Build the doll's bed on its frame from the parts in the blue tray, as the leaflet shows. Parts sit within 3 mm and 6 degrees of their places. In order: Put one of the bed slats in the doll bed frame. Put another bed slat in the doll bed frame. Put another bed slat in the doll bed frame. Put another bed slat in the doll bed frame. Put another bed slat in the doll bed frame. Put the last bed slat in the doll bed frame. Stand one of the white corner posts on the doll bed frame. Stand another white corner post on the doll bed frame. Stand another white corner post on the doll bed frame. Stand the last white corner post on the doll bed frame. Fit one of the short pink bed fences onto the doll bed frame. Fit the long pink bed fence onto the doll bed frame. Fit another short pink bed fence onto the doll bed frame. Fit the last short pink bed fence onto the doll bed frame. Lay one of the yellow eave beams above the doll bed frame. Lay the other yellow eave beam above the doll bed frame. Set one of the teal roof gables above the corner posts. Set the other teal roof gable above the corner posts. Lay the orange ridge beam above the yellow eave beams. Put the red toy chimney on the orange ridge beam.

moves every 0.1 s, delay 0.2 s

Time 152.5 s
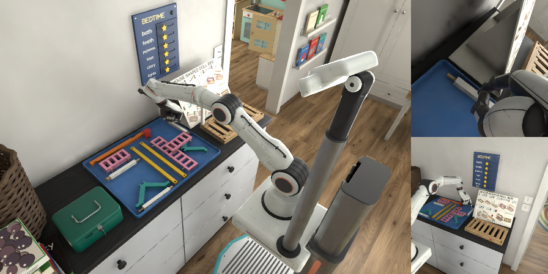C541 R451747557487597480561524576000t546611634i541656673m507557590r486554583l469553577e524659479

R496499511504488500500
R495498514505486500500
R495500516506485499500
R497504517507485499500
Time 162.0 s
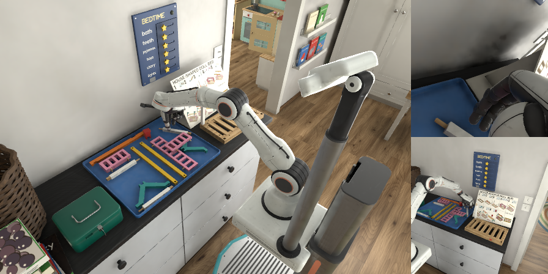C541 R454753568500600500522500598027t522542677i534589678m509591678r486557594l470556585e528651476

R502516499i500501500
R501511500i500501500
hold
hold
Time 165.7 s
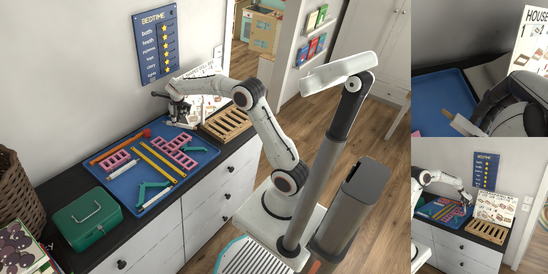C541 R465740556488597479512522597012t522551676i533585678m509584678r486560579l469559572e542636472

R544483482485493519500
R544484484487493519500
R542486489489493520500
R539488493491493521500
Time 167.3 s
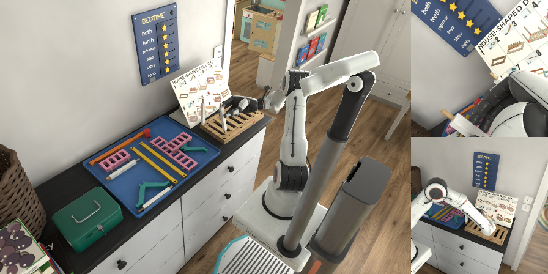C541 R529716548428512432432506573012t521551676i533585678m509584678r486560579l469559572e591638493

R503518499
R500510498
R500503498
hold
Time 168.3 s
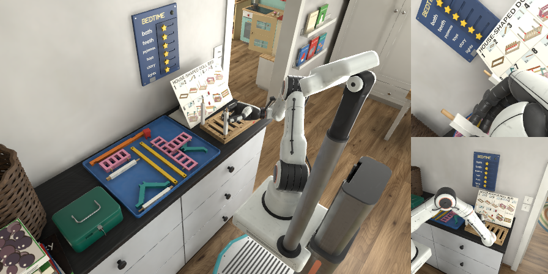C541 R533724548428503431431498572012t521551676i533585678m509584678r486560579l469559572e594650503

hold
hold
R501504499499500501500
R502508499
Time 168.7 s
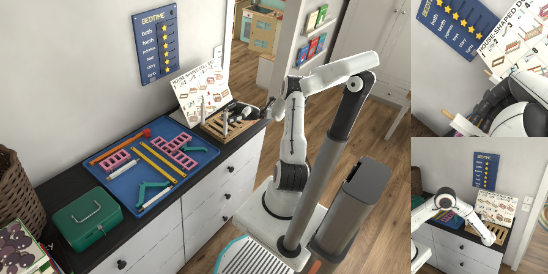C541 R533724548428503431431498572012t521551676i533585678m508584678r486561580l469559572e594650503

R501506499499501501500
hold
hold
hold
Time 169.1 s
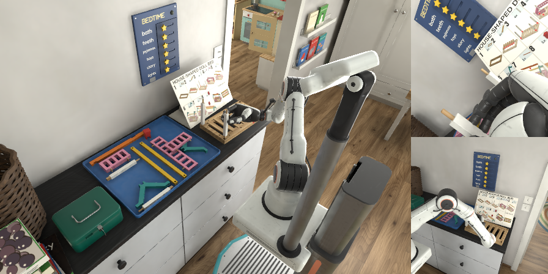C541 R533727548427501431431498573012t521551676i533585678m508584678r485561580l469559572e595652505

R500500499
R499501500
R499502500
hold
R500501499
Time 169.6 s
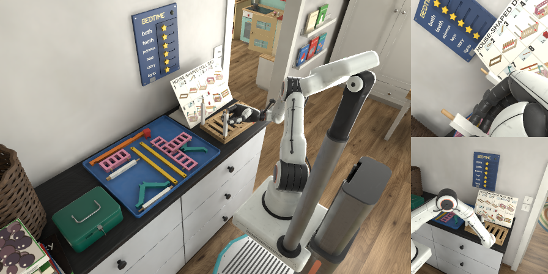C541 R533727549427501431431498573012t521551676i533585678m508584678r485561580l469559572e595652505

hold
R500501498
R500501498
R500501499
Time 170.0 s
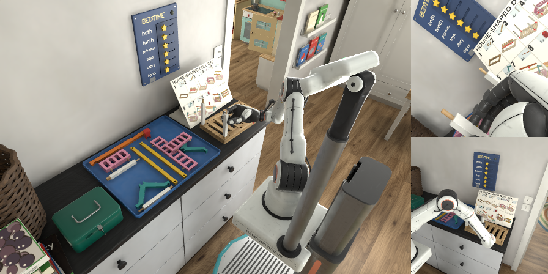C541 R533728549427501431431498573012t521551676i533585678m508584678r485561580l469559572e595653505

R500501499
R500502499
R500504498
R500505499
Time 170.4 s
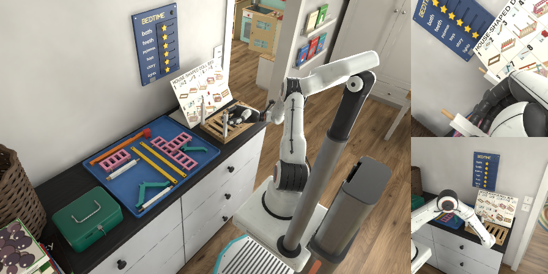C541 R533729549427501431431498573012t521551676i533585678m508584678r485561580l469559572e595653506

R500505499
R500504499
R500504498
R500504498
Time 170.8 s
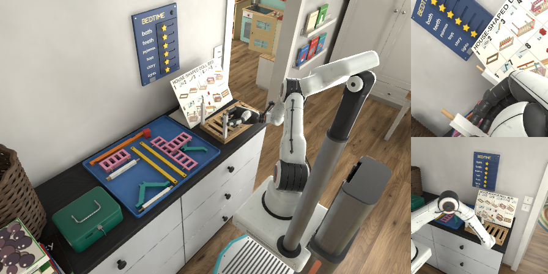C541 R533731549427501431431498573012t521551676i533585678m508584678r485561580l469559572e595655507

R500503499
hold
hold
Rt502524491i498486495m500487494
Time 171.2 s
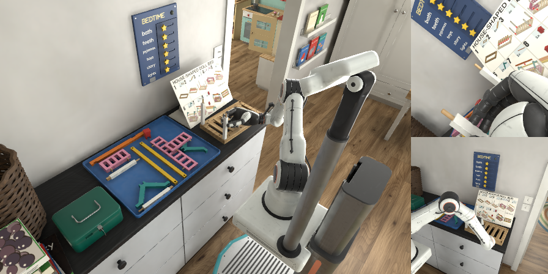C541 R533733549427500431431498573012t522551676i533585678m508584678r485561580l469559572e595656508

Rt501511497i499494498m500494498
Rt500499500i500501500m499500500
Rm499501500
Rt500499500i500502500m500502500
Rt500499500i500502500m500502500
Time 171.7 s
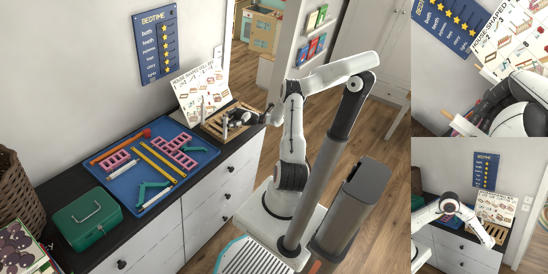C541 R533733549427501431431498573015t522549676i533586678m508585678r485561580l469559572e595656508

Rt500497500i500504500m500503500
Ri500503500
Rt500497500i500501500r500499502l500499502
Rt500498500i500499500r501496505
Rt500498500m501501500r501497509l500497507
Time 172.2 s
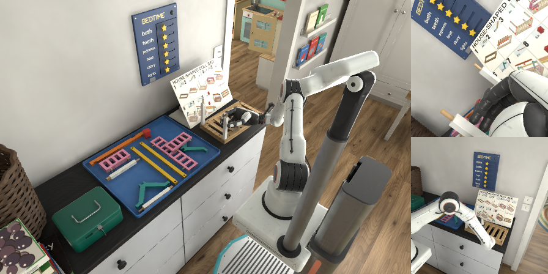C541 R533733549427501431431498573022t521546676i533590678m508588678r485561580l469559572e595656508

Rr500499506l500499504
Rr500500504l502497505
Rr500500503l502498504
Rr500500503
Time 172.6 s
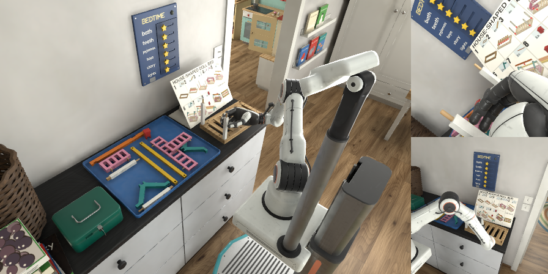C541 R533733549427501431431498573024t521544676i533589678m509589678r486557588l468556578e595656508

Rr499500503l500500502
Rr499500503l500500502
Rl500501502
R505496503
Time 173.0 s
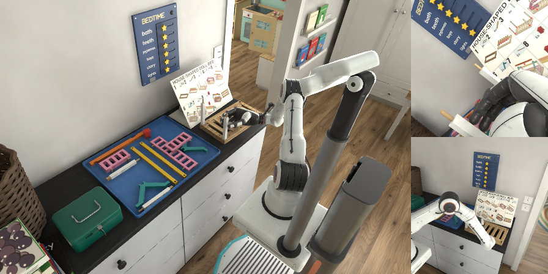C541 R533733549427501431431498573025t521544676i533589678m509590678r486557592l470554582e595656508

R511493509
R514493512
R512494510
R507496506
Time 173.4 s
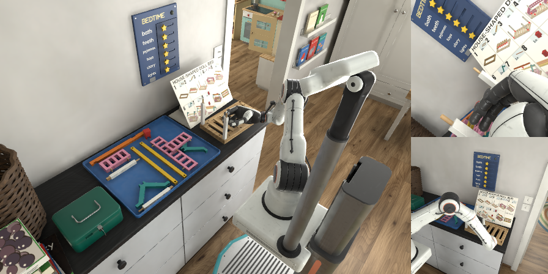C541 R536731552427501431431498573025t521544676i533589678m509590678r485557594l470555584e596656508

hold
R500499498
R500499498
hold
Rt511504500i502511502m500503501
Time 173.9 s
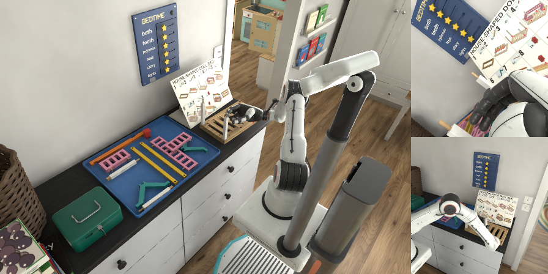C541 R539730554427501431431498573025t521544676i533589678m509590678r485557594l470555584e598657508

Rt546524493i504538502m500517505r501495511l501499504
Rt567549474i505582484m500575501r497521558l499502528
Rt556569452i503594461m498599485r490589574l487542561
Rt516574440i500561467m497587469r490638534l472603542
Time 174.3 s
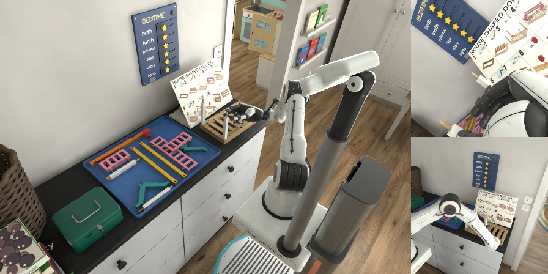C541 R539730554427501431431498573032t555558674i537618680m509604683r486553603l470554588e598658508

Rt487555455r494612488l475607504
Rt494523477i500510490l484563479
Rt496505496i500504496m499499501l499516489
Rt496492512i502490510m499456523r501481512l501497502
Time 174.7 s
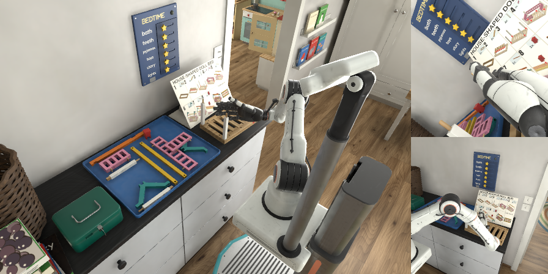C541 R539730554427500431431498573038t587643608i538697645m507706656r476692652l444661634e598658508

Rt485482522i503477520m500380509r505414523l508456520
Rt473475523i502461527m502361447r509366477l520401500
Rt466479515i501471518m502412413r508392420l523398453
Rt477489505i500483509r504455419l508442433
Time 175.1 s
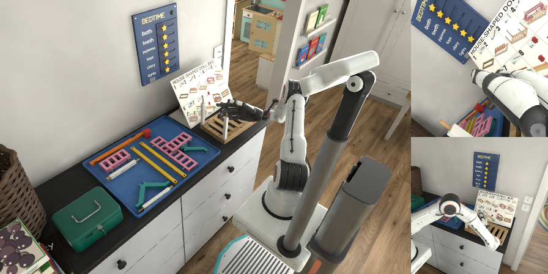C541 R539730554427501431431498573000t576630625i541683658m506610675r479631671l450635645e598658508

Rt490494500i500493503r501497460l507490456
Rt499496501m500501494l504502484
Rt500495501r500500498l502501494
R502492502501498499500t498497500r500500499
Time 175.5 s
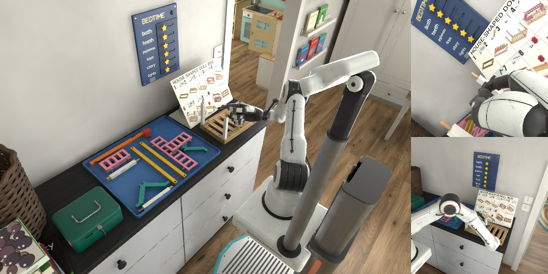C541 R539730554427501431431498573000t548615633i541657672m508557593r486553585l467553582e598657508

R505483507501497497500
R504476508502496496500t499500500
R500473504502496494500
R494472500503495493500
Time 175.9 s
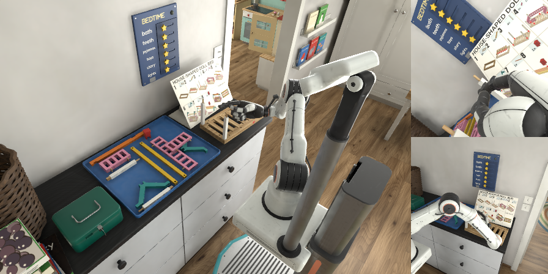C541 R540726556429503429429499571000t546611634i541656672m508558591r486553583l469553577e598656507

R491472498503494493500
R489475496503494493500
R486476494504494492500
R483478492504494492500
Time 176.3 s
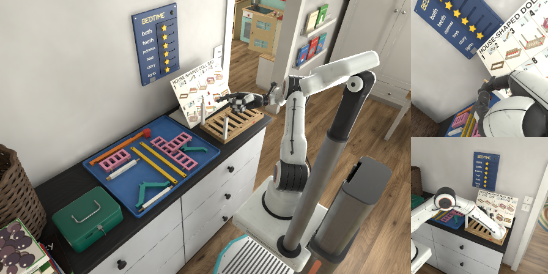C541 R538715557436513424424504565000t546611634i541656672m508558591r486553583l469553577e595649503

R481481491504494492500
R480485489504494492500
R479487487505495492500
R479491485505495492500
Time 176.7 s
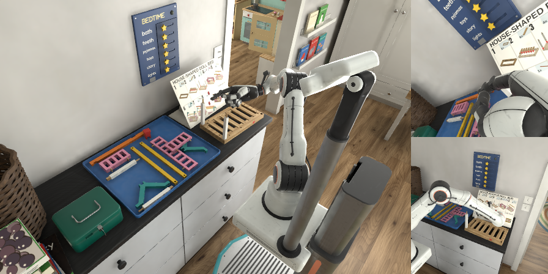C541 R531707553446525420419511558000t546611634i541656672m508558591r486553583l469553577e590642497

R478493484504495493500
R479495484504495493500
R480496483504495493500
R476499477504495492500
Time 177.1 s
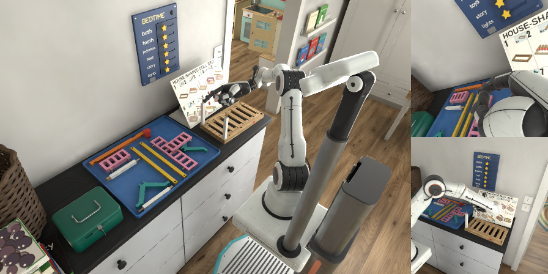C541 R522705547456536418416517552000t546611634i541656672m508558591r486553583l469553577e584636492

R470501470505494490500
R465503463506493487500
R462506455507492485500
R463510450508493485500
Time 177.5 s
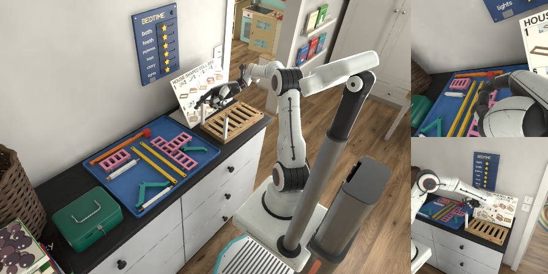C541 R511706536469546417415526546000t546611634i541656672m508558591r486553583l469553577e578631484

R465511448508494485500
R467511447507494486500
R468511446507494486500
R468511445507495486500
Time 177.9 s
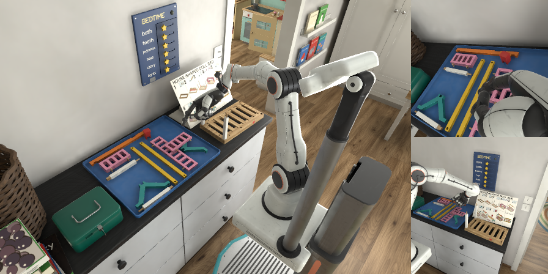C541 R496711515491559420418541540000t546611634i541656672m508558591r486553583l469553577e571624470

R470510446507496487500
R470510445507496488500
R469510444507496489500
R470510444508496490500
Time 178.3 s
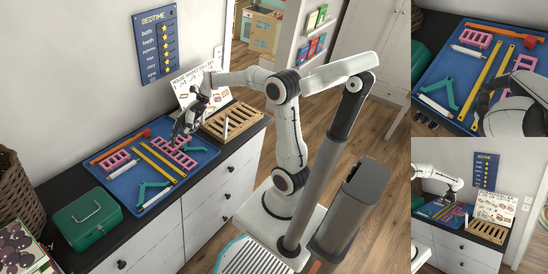C541 R484717491511567426425554538000t546611634i541656672m508558591r486553583l469553577e567620457

R470510443508496490500
R471510444508497491500
R471512444508497492500
R472513444509497493500
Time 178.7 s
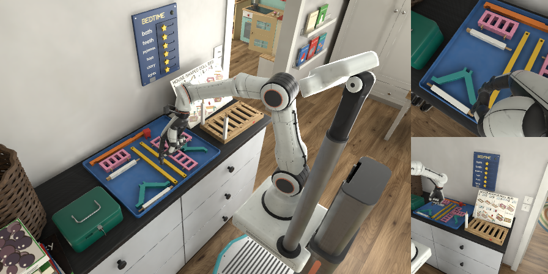C541 R471723467527571436433562540000t546611634i541656672m508558591r486553583l469553577e562619449

R474513444509497493500
R476513444510498494500
R478514447510498495500
R483515454508499497500
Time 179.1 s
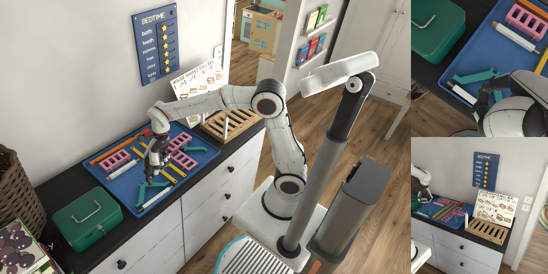C541 R460729443540576448439564546000t546611634i541656672m508558591r486553583l469553577e552621442

R487516461506500497500
R493515475503500498500
R497515488501500500500
R500510497
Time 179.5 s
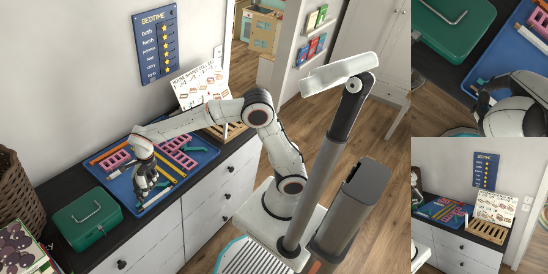C541 R453736425545579458442562553000t546611634i541656672m508558591r486553583l469553577e543625435

R502504500
hold
hold
hold
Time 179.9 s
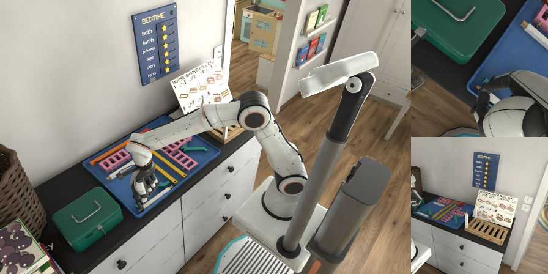C541 R452740423545579459442561553000t546611634i541656672m508558591r486553583l469553577e540627433

hold
hold
R503499502
hold
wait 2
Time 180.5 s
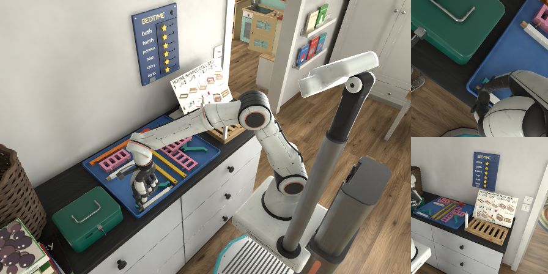C541 R452740423545579458442561553000t546611634i541656672m508558591r486553583l469553577e540626434

R500505500
R499509499501500499500
R499510499
R499507500
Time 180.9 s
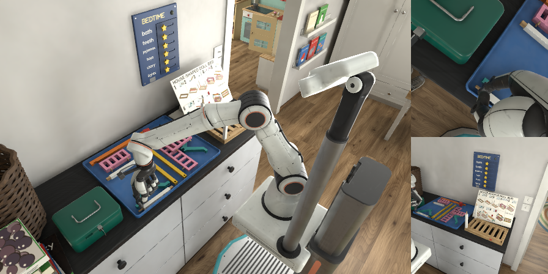C541 R452741424545579458442561553000t546611634i541656672m508558591r486553583l469553577e540627434

R501504501
hold
hold
hold
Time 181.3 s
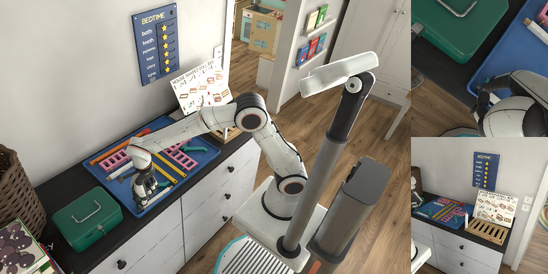C541 R451744423546579459443562554000t546611634i541656672m508558591r486553583l469553577e538628433

hold
R501500500
R501502500
R501502500
R502502500
R502502500
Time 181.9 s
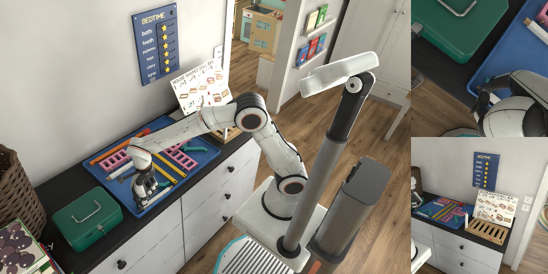C541 R451745423546579459442561554000t546611634i541656672m508558591r486553583l469553577e537628433

hold
hold
hold
R500501502502499502500
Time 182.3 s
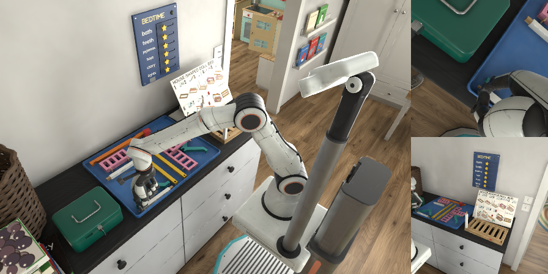C541 R452746423546579459442561554000t546611634i541656672m508558591r486553583l469553577e537629433

R499502503504499504500
R499503502504500505500
R498503502504500506500
R498503503505500506500
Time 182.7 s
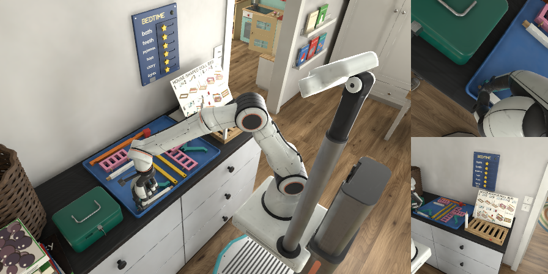C541 R451747424543582462440557556000t546611634i541656672m508558591r486553583l469553577e538628433

R498503503505500505500
R498503503505501505500
R499504504505500505500
R499503504505500506500
